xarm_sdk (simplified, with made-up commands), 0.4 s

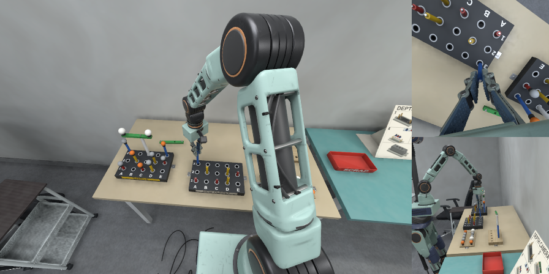R 461 216 142, -1 0 -100, -70 72 1, 10. Base. Camera -1 140 758, 67 5 -74, 7 -100 0
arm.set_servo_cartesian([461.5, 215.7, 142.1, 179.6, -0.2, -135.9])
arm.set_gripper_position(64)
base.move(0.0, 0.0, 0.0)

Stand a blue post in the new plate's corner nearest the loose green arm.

arm.set_servo_cartesian([460.6, 214.6, 133.3, 179.8, -0.2, -135.9])
arm.set_gripper_position(0)
base.move(-0.1, 0.2, 0.0)
